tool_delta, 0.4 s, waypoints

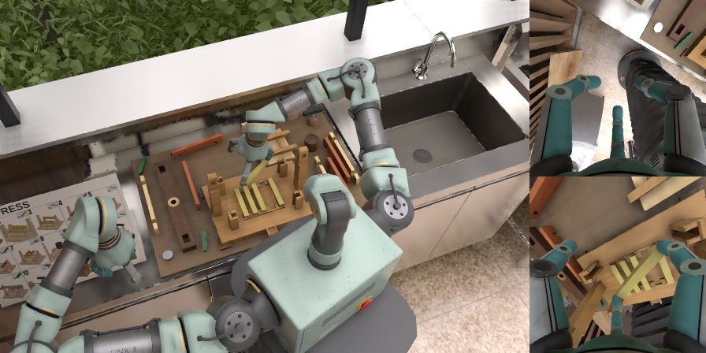R -50 1201 887, -17 97 14, 76 23 -61, 121, tips 0 -70 148, 60 32 146, -60 32 146. L -326 1044 467, 0 100 0, 23 0 97, 56, tips 0 35 147, 31 -18 147, -31 -18 147. Base. Camera 1352, 0 82 57, 100 0 0

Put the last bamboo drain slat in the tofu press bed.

R486537517501486442485t500500500i493498501m507498501 L500500500500500500499t500500500i500501500m500500500 B500500500
